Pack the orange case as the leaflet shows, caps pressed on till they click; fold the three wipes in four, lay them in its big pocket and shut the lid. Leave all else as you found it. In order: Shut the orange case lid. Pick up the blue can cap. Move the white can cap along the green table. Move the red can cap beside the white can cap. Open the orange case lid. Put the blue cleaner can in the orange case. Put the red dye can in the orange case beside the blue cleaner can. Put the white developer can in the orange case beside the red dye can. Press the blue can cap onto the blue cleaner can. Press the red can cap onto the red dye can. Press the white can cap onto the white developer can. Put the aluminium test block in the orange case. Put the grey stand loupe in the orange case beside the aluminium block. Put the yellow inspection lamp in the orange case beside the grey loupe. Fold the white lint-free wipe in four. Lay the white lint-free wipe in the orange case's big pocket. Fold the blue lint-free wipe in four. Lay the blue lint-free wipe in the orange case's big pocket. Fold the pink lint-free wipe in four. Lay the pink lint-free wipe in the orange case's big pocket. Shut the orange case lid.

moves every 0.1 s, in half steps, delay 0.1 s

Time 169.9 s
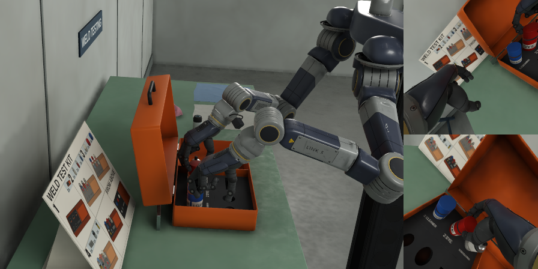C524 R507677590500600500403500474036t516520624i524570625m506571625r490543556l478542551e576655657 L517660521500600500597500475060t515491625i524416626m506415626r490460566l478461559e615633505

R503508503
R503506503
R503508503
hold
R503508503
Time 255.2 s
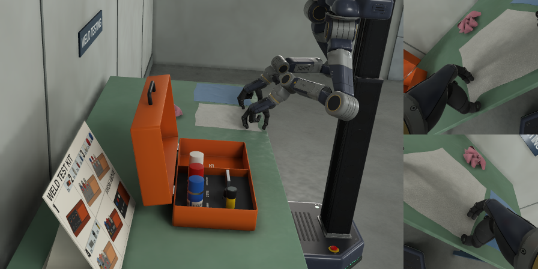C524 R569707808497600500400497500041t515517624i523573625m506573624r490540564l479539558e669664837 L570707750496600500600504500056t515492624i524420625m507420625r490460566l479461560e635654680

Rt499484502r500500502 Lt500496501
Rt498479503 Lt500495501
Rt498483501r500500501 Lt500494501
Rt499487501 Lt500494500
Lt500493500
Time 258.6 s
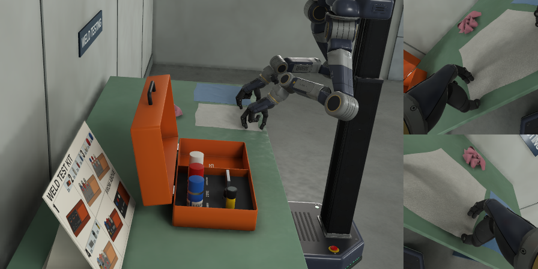C524 R567707808497600499400497500051t515513624i523579626m506580626r490540566l479539559e667665837 L569707750496600500600504500051t515486624i524420625m507420625r490460566l479461560e635654680

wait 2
R498506501500500497500t500504500 L497506500499500496500
R498506501501500494500 L497506500500500490500
R498506501501500494500
hold
L500504500t499501500m500500501
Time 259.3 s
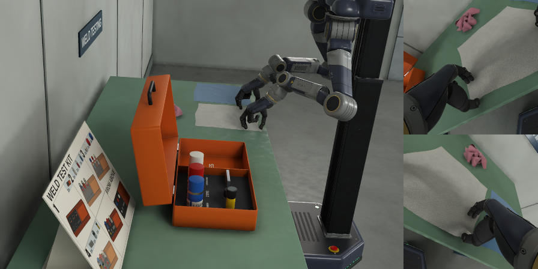C524 R567707808500600500400500500048t515516625i523579626m506579625r490540566l479539559e665666837 L568707750500600500600500500048t516484624i524421625m507421625r490460566l479461560e634655681

Lt499502500
Rt500505500i500496500m501496501 Lt499497500i500504500m500503501
Ri500495500m500495500 Lt500496500i500505500m500505500
Ri500495500 Li500505500
Rt500504500i500495500m500495500 Lt500496500i500505500m500505500
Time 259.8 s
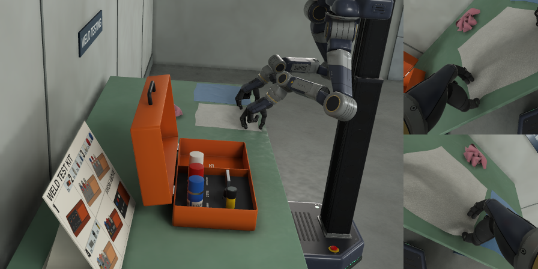C524 R567707808500600500400500500041t515520625i523575626m506575625r490540566l479539559e665666837 L568707750500600500600500500043t515482624i524424625m507424625r490460566l479461560e634655681

Rt500504500i500494500m500495500 Lt500496500i500505500m500505500
Rt500504500 Lt500496500i500505500
Rt500505500i500494500m500495500 Lt500496500i500505500m500505500
Rt500505500i500494500m500495500 Lt500495500i500505500m500504500
Rt500505500i500494500 Lt500495500i500505500m500504500
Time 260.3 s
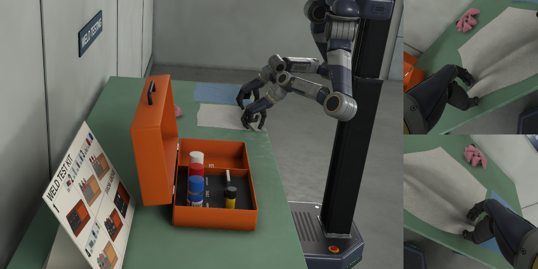C524 R567707808500600500400500500031t515523625i523569626m506569625r490540566l479539559e665666837 L568707750500600500600500500034t515479624i524430625m507430625r490460566l479461560e634655681

Rt500505500i500494500m500495500 Lt500495500i500505500m500504500
Rt500506500i500494500m500495500 Lt500494500i500505500m500504500
Ri500494500m500495500 Lt500494500i500505500m500504500
Rt500505500i500494500m500495500 Lt500493499i500505500m500504500
Rt500506500i500494500m500495500 Lt500492499i500505500m500504500
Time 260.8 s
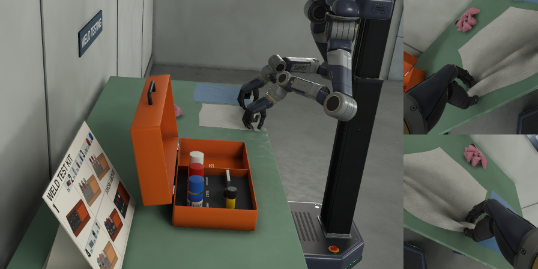C524 R567707808500600500400500500016t515530625i523560626m506562625r490540566l479539559e665666837 L568707750500600500600500500024t515476625i524437625m507436625r490460566l479461560e634655681

Rt500506500i500494500m500495500 Lt500492499i500505500m500504500
Rt500506500i500494500m500495500 Li500505500m500504500
Rt500506499i500494499m500495500 Lt500496500i500505500m500505500
Rt500507499i500494498m500495500 Lt500496500i500505500m500505500
Rm500495500 Lt500496500i500505500m500505500
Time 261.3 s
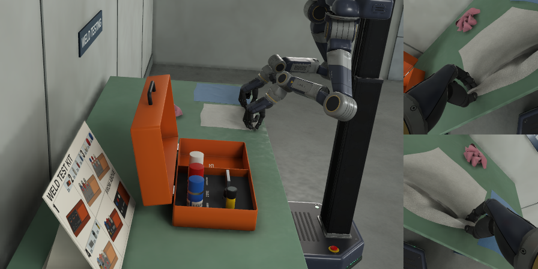C524 R567707808500600500400500500001t515537625i524552626m506554625r490540566l479539559e665666837 L568707750500600500600500500009t515468624i524445625m507443625r490460566l479461560e634655681

Rt500502500m500495500 Lt500495500i500506499m500505500
Rt500501499i499496499m500494499 Lt500495500i499506499m500505500
Rt501512496i498495498m499495497r500500499 Lt500494500i499505499m500505500
Rt502523492i497491497m499492495r500500497l500500497 Lt500493500m500505500
Rt503531487i496488494m499489492l501500497 Lt500495499m500503499
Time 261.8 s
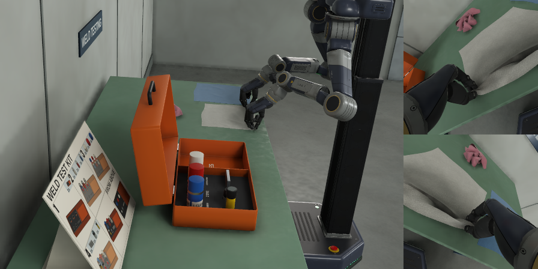C524 R567707808500600500400500500000t515536625i524549625m506550626r490540566l479539559e665666837 L568707750500600500600500500000t515465625i524450626m507449626r490460566l479461560e634655681

Rm499489493r500500497 Lt501486496i498507498m499507497r500500499l500500499
Rr500500497l501501498 Lt502476491i496512495m498511494r500500497l500500497
Rt503526488i493489495m503492496l500500498 Lt503469487i495515494m498515492l501500497
Ri493489495r500500497l500500498 Lr500500497
Ri494488495r500500497l500500498 Lr500500497l501499497
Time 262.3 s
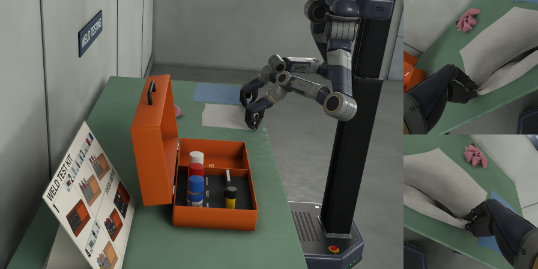C524 R567707808501600500400501500000t515542624i526550625m503548623r490540561l479540555e665666837 L568707750500600500600500500000t515464625i524452625m506450626r490460564l479461558e634655681

Ri496485494m498490494l500501498
Rr500501498l500501498 Lr500500497
Rr500501498l500501498 Lr500500497l500500498
Rt500527488m497489494 Ll500500498
Rr499501499l500501499 Lr500499497l500500498
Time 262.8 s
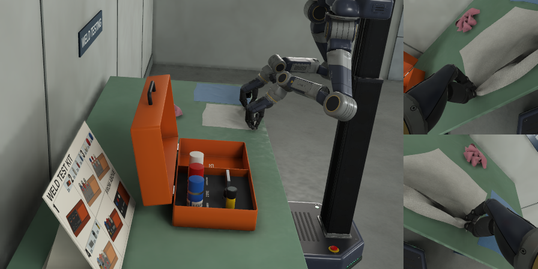C524 R567707808500600500400500500000t519541624i528551626m508549625r490541558l478541552e665666837 L568707750500600500600500500000t513464625i521452625m504451626r491460560l479460554e634655681

Rl500501499 Ll500499498
Rr499501499
R503502500r500502499 L500504497r499499499
R501494502 L499494498l500499499
R497482503 L496482498r499499499
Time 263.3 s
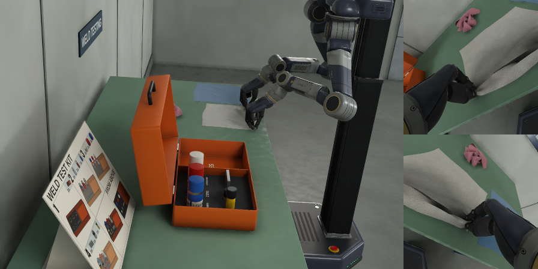C524 R567707808501600500400501500000t517542624i528550626m504548624r490542556l478542551e665666837 L568706750500600500600500500000t513464625i521452625m504452626r490459557l479459552e634655681

R490468503 L489468499r500499499
R484460503500500500500 L482460500500500497500r500498499
R476460502502500496500 L474460500501500494500
R470462501499500493500 L468464503499500493500
R467464501499500493500 L464466501499500493500e483526542
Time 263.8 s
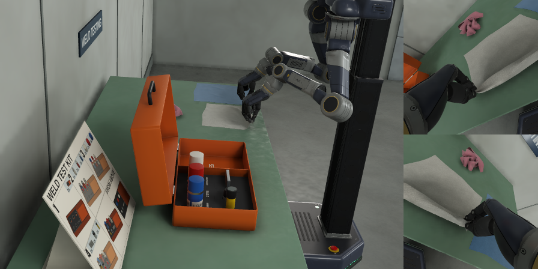C524 R562698808503600500400503500000t517543624i528550626m504548624r490543556l478542551e659668836 L563697749503600500600497500000t513464625i521452625m504452626r490457556l478458551e632657684

R467466501501500492500 L466466500499500493500
R467468501501500492500 L466466500499500493500
R467466501501500492500 L466468500499500493500
R470470501499500493500 L470472501501500494500
R474474500499500493500 L474474500501500494500
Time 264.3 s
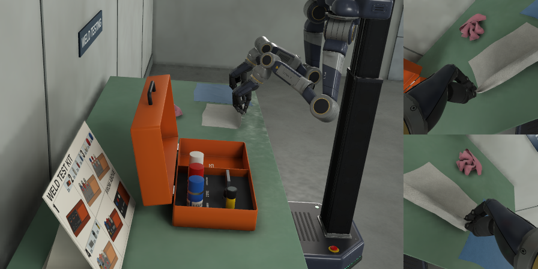C524 R553689808510599500401510500000t517543624i528550626m504548624r490543556l478542551e639672835 L553689750511599500599489500000t513464625i521452625m504452626r490457556l478458551e625662694

R482480500 L480480498
R489486499500500497500 L487486500
R496492501 L494492499500498500500
hold
L501498502500500500500
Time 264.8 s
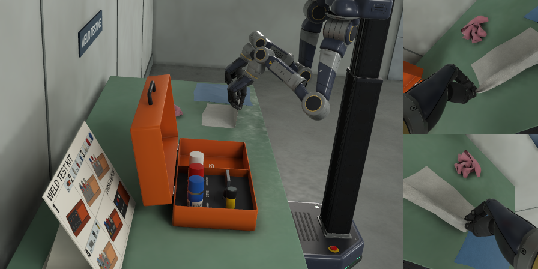C524 R549685808514599500401514500000t517543624i528551626m504548624r490543556l478542551e629671835 L549685749513599500599487500000t513463625i521452625m504452626r490457556l478458551e617661695

R503500500
hold
L503500500
hold
hold
R502500499
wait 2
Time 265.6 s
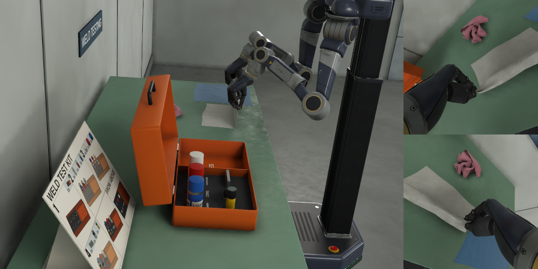C524 R549685808514599500401514500000t517543624i528551626m504548624r490543556l478542551e629671835 L549685750513599500599487500000t513463625i521452625m504452626r490457556l478458551e617661695

hold
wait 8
R496502501500500497500 L494502502500502497500
R490506503499502493500 L484506503499502493500
R483512504500504490500 L474508503500502490500
R478514505500506487500 L468510506500504490500
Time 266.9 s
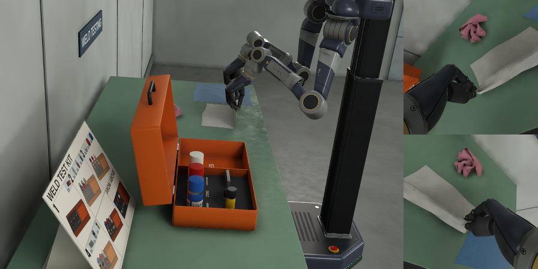C524 R548686808517598500402517501000t517543624i528551626m504548624r490543556l478542551e627671835 L547686750517599500599483499000t513463625i521452625m504452626r490457556l478458551e614660695

R477516506500506487500 L465512505500506490500
R480516507500504487500 L467512507501504489500
R482518507498504488500 L470512507501504489500
R482520507500504490500 L471516506500504490500
R484520506500504490500 L473520505498504491500
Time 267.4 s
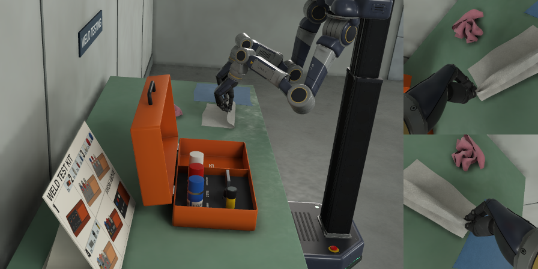C524 R542691810529596498405529505000t517543624i528551626m504548624r490543556l478542551e617669835 L538689751528596499596472495000t513463625i521452625m504452626r490457556l478458551e602655696

R485522504498504491500 L474522506501502492500
R487524506499502493500 L474524506501502492500
R487524506499502493500 L477526506498504491500
R490524503499502493500 L478526505499504493500
R493524504499502493500 L483528504499502493500
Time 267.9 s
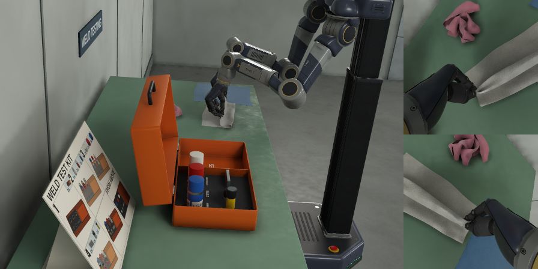C524 R538698811537593496408538508000t517543624i528551626m504548624r490543556l478542551e612668835 L531696753537593497593463492000t513463625i521452625m504452626r490457556l478458551e594652700

R494522502501502494500 L487526503499502493500
R496520501500502497500 L491524502
R498516501500502497500 L493518501500500497500e488492505
R500510503 L496512501500500497500
hold
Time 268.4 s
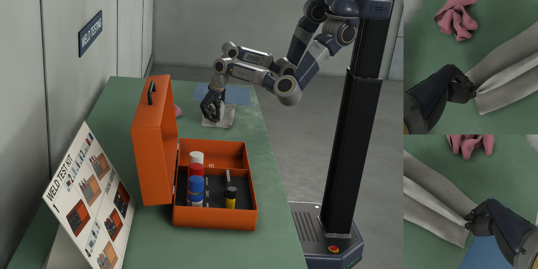C524 R536703812542591496410542509000t517543624i528551626m504548624r490543556l478542551e610667835 L527703753542591496590458491000t513463625i521452625m504452626r490457556l478458551e590650702

L501500502
hold
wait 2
L510500500
L514500498
L512498498
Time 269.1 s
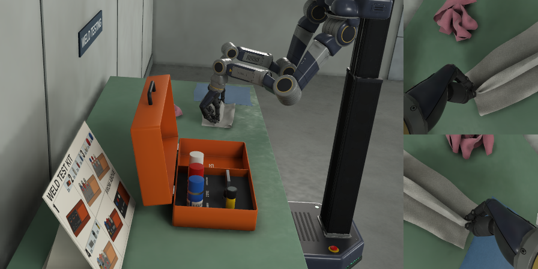C524 R536703812542591496410542509000t517543624i528551626m504548624r490543556l478542551e610667835 L528703754542591496590458491000t513463625i521452625m504452626r490457556l478458551e590650702

hold
hold
hold
Rt501521491i493489496m501493496r500500501l500500501 Lt505474489i499512495m501509494r500500501l500500501
Rt499503497i496502499m501507500r500498503l501498502 Lt503492496i503496500m501494499r500501502l501501503
R500498500t498481500i497518500m502520501r500499505l501497504 Lt502513499i504480502m501478500r500501505l501502507
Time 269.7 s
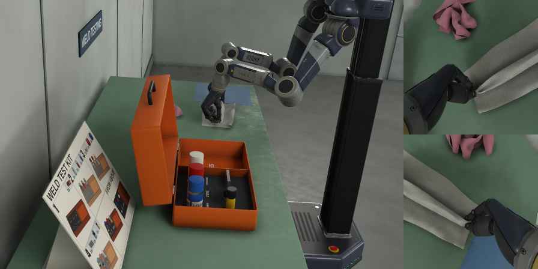C524 R536703812542591496410542509000t517543624i528551626m505548624r490543556l478542551e610667835 L529703753542591496590458491000t513463625i521452625m506451626r490457556l478458551e591650702

Rt498473501i498523500m500525501r500498505l501498508 Lt501520500i502471501m499473501r500502505l500502504
Rt498472501i498522499m500522501r500499504 Lt501524500i501473498m499477500l500501503
Rt499485500i498513499m500514500r500500502l500500504 Lt500513500i500485498r500500502l500500502
Rt500495499i499505499m500506500r500500502l500500502 Lr500500502
Rr500500502 Lm500499500r500500502
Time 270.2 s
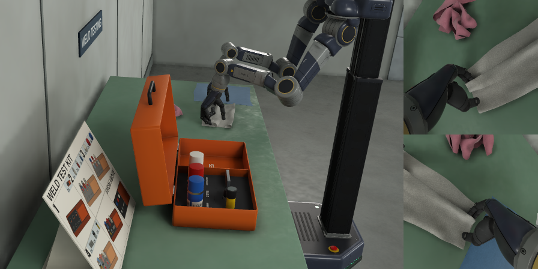C524 R536703812542591496410542509045t515516625i524576625m506576625r490541562l479539559e610667835 L529703753542591496590458491045t515484624i524423625m506423625r490459562l478461557e591650702

Rt500501500 Lr500500502l500500502
Rr500500502 Lr500500502
L500498500
Lr500501501
Lr500501501
R500498500 L500498500
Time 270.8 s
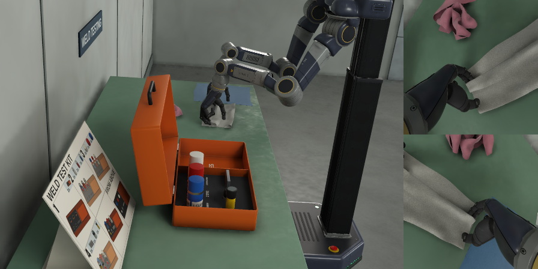C524 R536703812542591496410542509046t515516624i524577625m506578625r490541565l479539560e610667835 L528703753542591496590458491047t515484624i524422625m506422625r490459565l478461559e591650702

hold
hold
R500498500 L500498500
hold
hold
L500498500
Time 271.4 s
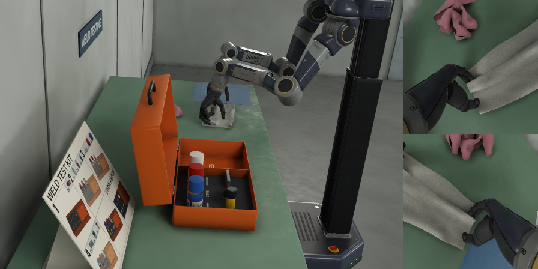C524 R535703812542591496410542509046t515516624i524577625m506578625r490541565l479539560e609667835 L528703753542591496590458491047t515484624i524422625m506422625r490460566l478461559e591650702

R500498500
hold
R500498500 L500498500
hold
hold
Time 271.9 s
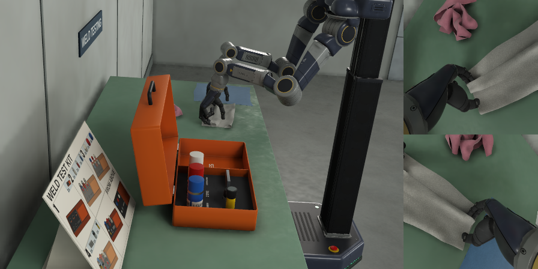C524 R535703811542591496410542509046t515516624i524577625m506578625r490541565l479539560e609667835 L528703753542591496590458491047t515484624i524422625m506422625r490460566l478461559e590650702

hold
R501498502499500506500 L502498499501502507500
R501498502502500514500 L502498499502502514500
R503498500502500522500 L503498500502500522500
R504498499502500527500 L503498500502500527500
R504498499503500532500 L503498500503500529500
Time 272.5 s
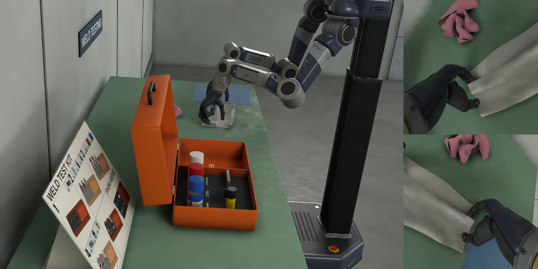C524 R534703812533594497406533510046t515516624i524577625m506578625r490541565l479539560e613668835 L527703753533594497594467490047t515484624i524422625m506422625r490460566l478461559e595652701

R503500500504500530500 L501500502503500529500
R503500500503500529500 L501500502503500532500e549524493
R500500500503500529500 L501500502503500532500
R500500500503500532500 L500500500503500529500
R497500500501500530500 L496500501503500529500
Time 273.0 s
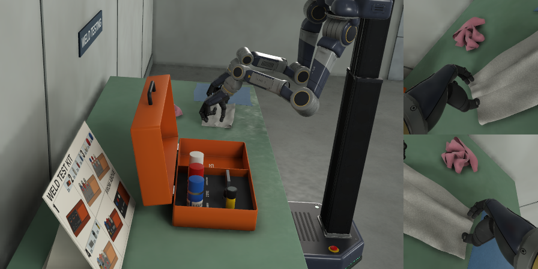C524 R533703812506600499401506510046t515516624i524577625m506578625r490541565l479539560e628671835 L526703753505600499599495489047t515484624i524422625m506422625r490460566l478461559e608660699

R493500501503500526500 L490500503503500526500
R484500503502500522500 L484500503502500522500
R477502504502500514500 L477502501502500514500
R473502505502502509500 L473502502501500507500
R471500503501500507500 L471500503499500506500
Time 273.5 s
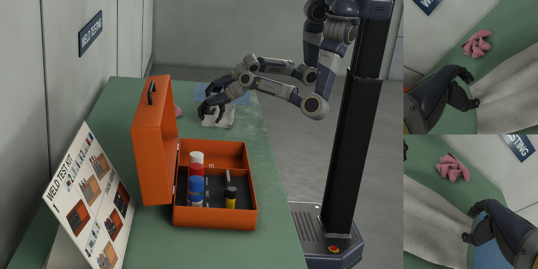C524 R529703812484599501402484510046t515516624i524577625m506578625r490541565l479539560e636672835 L521703754484599502598516490047t515484624i524422625m506422625r490460566l478461559e617664701

R473500502499500506500 L474500503501500507500
R474498503 L474496503
R474496503500500503500 L474494503e468486496
R473492505 L473494505e465484495
R475492505500500500500 L474492503e466484497
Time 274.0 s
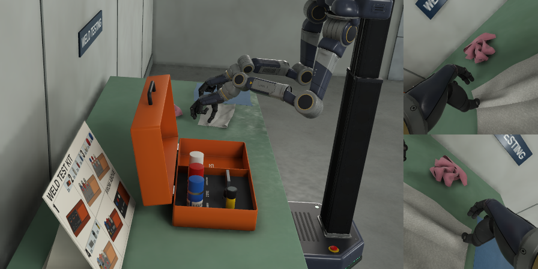C524 R521703813480598502403480510046t515516624i524577625m506578625r490541565l479539560e630671835 L513703755480598502597520490047t515484624i524422625m506422625r490460566l478461559e610661701

R477486504500500497500 L477486504500500497500
R481480503499500493500 L481478503501500494500
R486474502498500491500 L486474502499500493500
R490472500500500490500 L490472500498500491500
R493472501500500490500 L493472501498500491500
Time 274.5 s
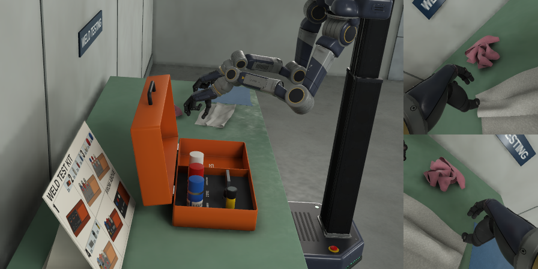C524 R515699813484599501402484510046t515516624i524577625m506578625r490541565l479539560e622670835 L507699755484599502598516490047t515484624i524422625m506422625r490460566l478461559e601657700

R493476501498500491500 L493476501498500491500
R496482501501500494500 L496482501499500493500
R498488501499500496500 L498488501501500494500
R500492500 L500492500
R501496502500500500500
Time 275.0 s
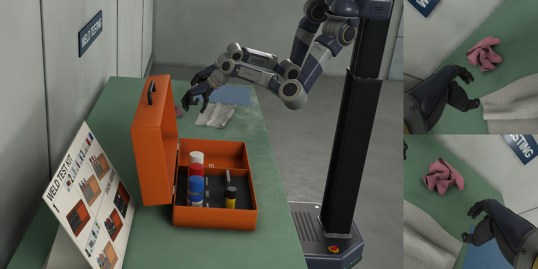C524 R513694813491600501401491510046t515516624i524577625m506578625r490541565l479539560e615669835 L505694756491600501599509490047t515484624i524422625m506422625r490460566l478461559e595652700

hold
hold
R517500499499502498500t500504500i500496500m500496500 L513498500499502498500t500496500i500504500m500504500
R532498497500504497500t500505500m500495500 L526498500t500495500m500505500
R547496494499504496500i500496500m500495500 L540498498499504496500t500495500i500504500m500505500
